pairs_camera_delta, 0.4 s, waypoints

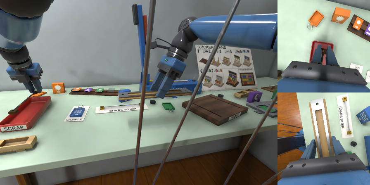R 66 -5 496, -43 87 23, -25 -36 90, 53. L -450 -15 611, -13 69 71, 97 -6 23, 19. Base. Camera 299, 3 -93 -37

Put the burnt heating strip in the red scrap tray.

R: position x=+0 y=+0 z=+0 rotation rx=+0.1 ry=+0.0 rz=-0.1 grip=-9 | L: position x=-3 y=+27 z=+10 rotation rx=+0.1 ry=-0.7 rz=-0.4 grip=-10 | base forward=+0 left=+1 turn_left=+0.0
